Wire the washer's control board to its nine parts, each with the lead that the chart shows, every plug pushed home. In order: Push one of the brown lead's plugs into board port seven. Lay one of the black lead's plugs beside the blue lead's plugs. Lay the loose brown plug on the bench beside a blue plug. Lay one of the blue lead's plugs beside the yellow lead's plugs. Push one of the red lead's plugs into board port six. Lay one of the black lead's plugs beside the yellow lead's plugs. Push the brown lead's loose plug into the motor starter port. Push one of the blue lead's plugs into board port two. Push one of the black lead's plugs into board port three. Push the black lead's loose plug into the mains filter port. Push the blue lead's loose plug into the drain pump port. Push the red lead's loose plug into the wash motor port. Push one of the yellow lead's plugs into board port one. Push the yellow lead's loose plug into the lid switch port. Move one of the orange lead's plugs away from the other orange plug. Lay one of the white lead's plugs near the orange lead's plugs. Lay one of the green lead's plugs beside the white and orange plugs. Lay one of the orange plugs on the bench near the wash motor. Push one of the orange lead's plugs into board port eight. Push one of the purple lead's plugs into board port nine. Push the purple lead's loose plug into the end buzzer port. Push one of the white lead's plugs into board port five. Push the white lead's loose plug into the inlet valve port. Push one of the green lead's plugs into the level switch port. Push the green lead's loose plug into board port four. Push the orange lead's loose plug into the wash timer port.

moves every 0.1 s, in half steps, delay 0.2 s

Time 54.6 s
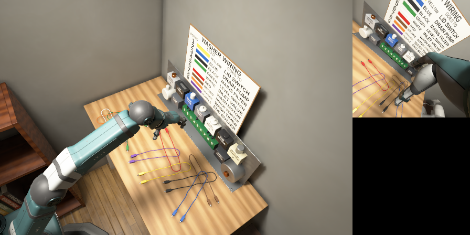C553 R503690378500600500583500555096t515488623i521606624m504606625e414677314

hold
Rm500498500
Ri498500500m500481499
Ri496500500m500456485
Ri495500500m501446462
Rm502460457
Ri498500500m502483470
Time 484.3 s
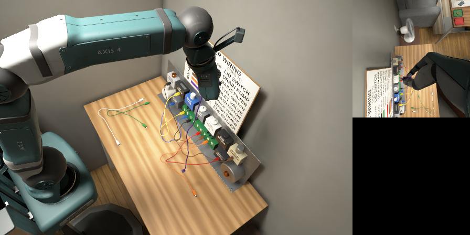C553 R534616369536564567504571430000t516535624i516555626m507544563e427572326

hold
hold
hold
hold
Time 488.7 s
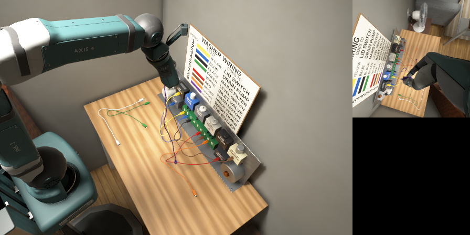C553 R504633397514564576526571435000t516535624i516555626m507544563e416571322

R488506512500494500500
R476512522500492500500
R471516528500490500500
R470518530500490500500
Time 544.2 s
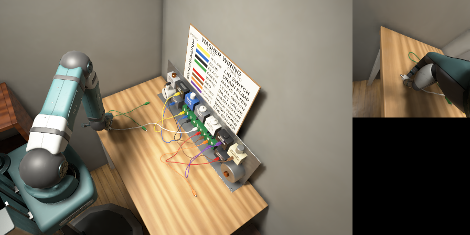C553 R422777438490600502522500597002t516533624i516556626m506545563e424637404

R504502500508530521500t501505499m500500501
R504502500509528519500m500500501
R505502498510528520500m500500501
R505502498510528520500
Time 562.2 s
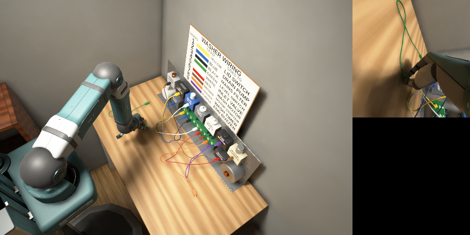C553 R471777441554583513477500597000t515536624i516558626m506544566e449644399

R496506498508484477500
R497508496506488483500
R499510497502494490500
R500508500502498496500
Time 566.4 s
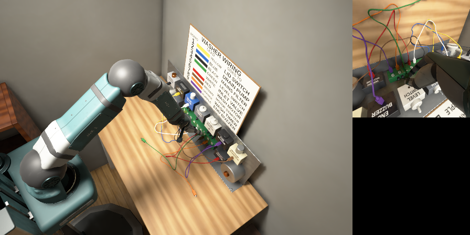C553 R543734406585552496461569561000t515537624i516557625m506545564e473610365

R515500509
hold
hold
hold
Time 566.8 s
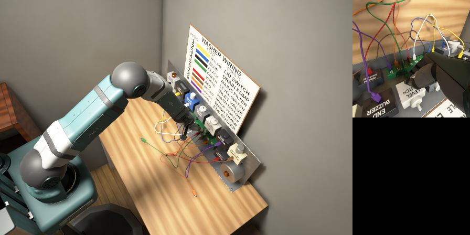C553 R546734408586552496461569561000t515537624i516557625m506545564e474612366

hold
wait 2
R500500500496496503500
R500500500491494505500
R502500501491492505500
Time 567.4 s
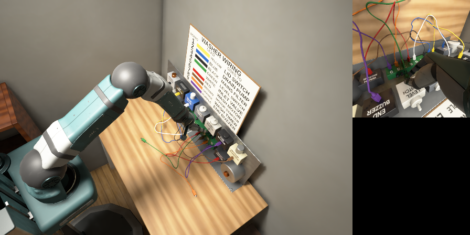C553 R546734408586552496461569561000t515537624i516557625m506545564e474612366

R502500501492494503500
R502500501495496502500
R504500502
R505500503
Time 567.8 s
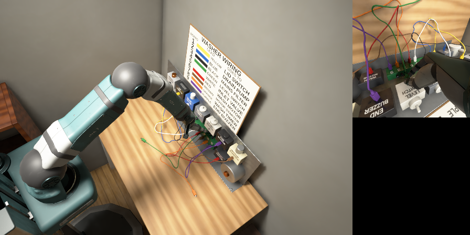C553 R546734409584554497457571555000t515537624i516557625m506545564e474613366

R507500503
R507500503
R507500503
R509498504
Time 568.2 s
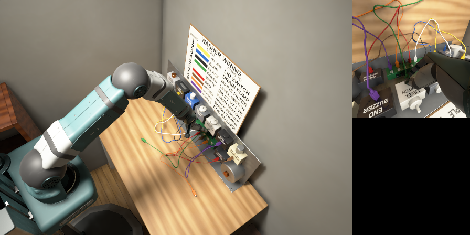C553 R548734409584554497456571554000t515537624i516557625m506545564e475614366

R513498506
R514500507
R516498508
R518498509
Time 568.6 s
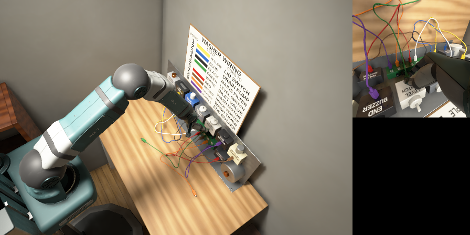C553 R549734410584554497456571554000t517537624i516557625m506545564e475614366

R520498509
R522500510
R522500510
hold
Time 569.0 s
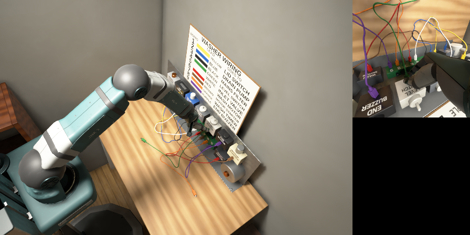C553 R550734411584554497456572554000t517537624i516558625m506545564e476615367

R517500506503502499500
hold
R517500506501500498500
hold
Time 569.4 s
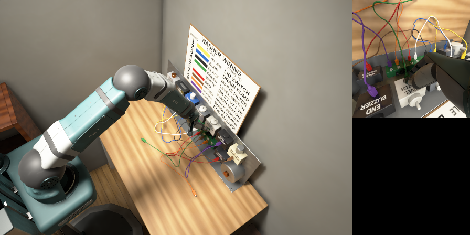C553 R550734411584555497456571554000t518537624i516558625m506545564e476615367

hold
R507500503
R502500501500500500500t500519492i503481492m500500499
R502500501t500507498i501493498
R502500501t500499500i500501500m500500501
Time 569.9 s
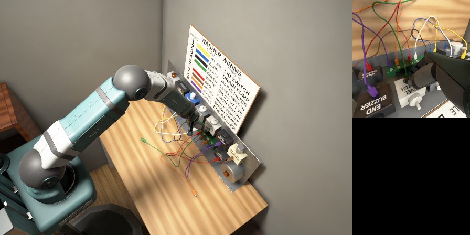C553 R550734411584554497456571554000t518537624i516558625m506545564e476615367

Rt501497500i500503500m500500501
Rt501495500i500504500
Rt499493500i499506500m500500503
Rt498495500i499504500m500499507
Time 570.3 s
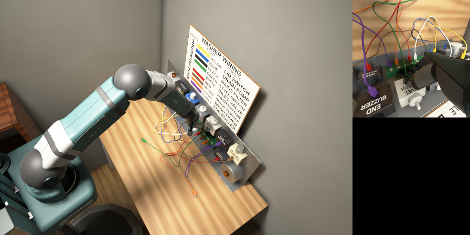C553 R550734411584555497456571554004t518534624i516561625m506545564e476615367

Rm500500505
R496498498m500501504
R483492494t499500500i500499500m500500502
R466482488500498500500m500500502
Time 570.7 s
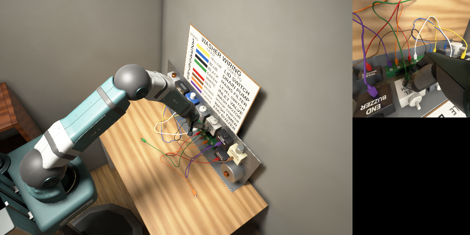C553 R550734411584555497456571554011t516529624i515565626m506544570e475615366

R453476482m500500502
R445476472500498500500m500500502
R434476458m500500502
R422476446502502501500
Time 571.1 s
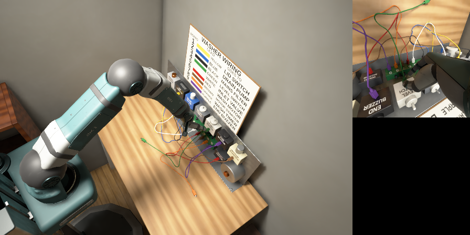C553 R541730407584554498455571554011t515529624i515565626m506544572e471607364

R411480445505510504500m500499501
R409488455511520510500t500497500i500503500
R419506484520534514500
R434522513528548520500
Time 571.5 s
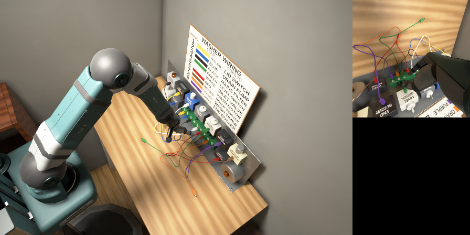C553 R525726397583556496456569558010t515529624i515565626m506544574e465598361

R444530529533554524500
R446532534533554524500
R444530534532554526500
R444528531534554527500
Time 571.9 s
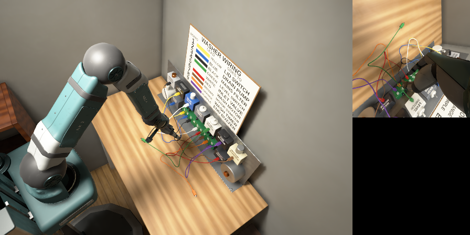C553 R510732400568571482475546585014t515526624i515567626m506543574e460597364

R445524532534554527500
R445520532533554529500
R446516530530552530500
R447514528530552530500
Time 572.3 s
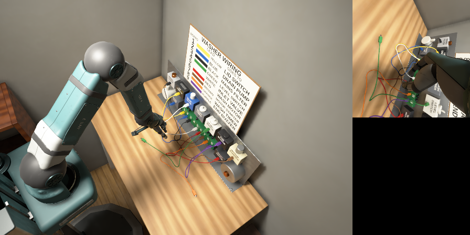C553 R498737406543587479505521598014t515526624i515567626m506543574e459600369

R447510528532552531500
R448510526532552531500
R448510526531552532500
R447514524530552534500
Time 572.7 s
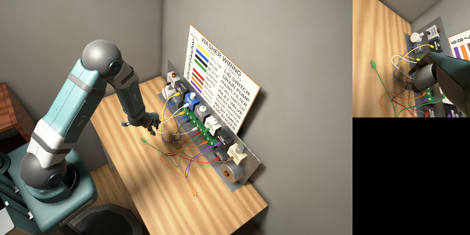C553 R486740412516598488539505592014t515526624i515567626m506543574e456601373

R450530523529546531500
R458546520525540527500
R474552512516524518500
R489544506507510508500
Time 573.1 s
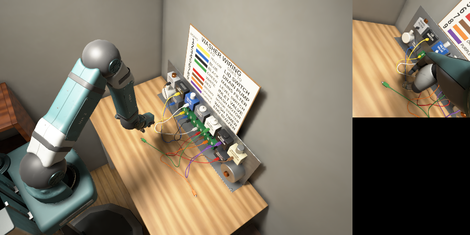C553 R475746417493600507567500574014t515526624i515567626m506543574e455607379

R497526501
R498510499500500500500
hold
hold
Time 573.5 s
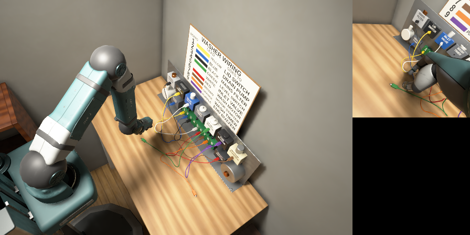C553 R474753418490599510570500571014t515526624i515567626m506543574e457613383

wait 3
R499520502498496499500
R497544505495490496500
R497568507494486493500
R496578509494484493500
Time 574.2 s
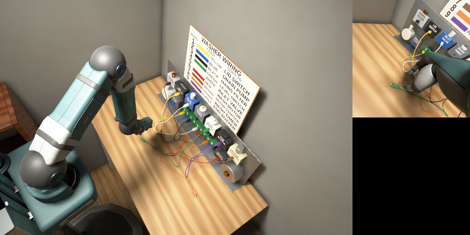C553 R474755418491599509569500572014t515526624i515567626m506543574e458617385

R496576505495488496500
R496564503
R500548500501498498500
R500534500
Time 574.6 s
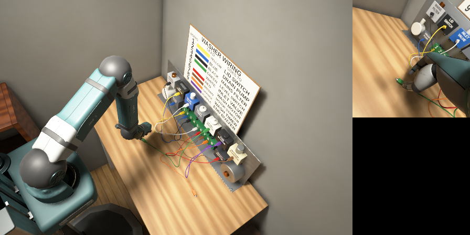C553 R473771419494600504562501579014t515526624i515567626m506543574e460632391

R501516498500500500500
hold
R500500500
R500500500t500505500i500494500
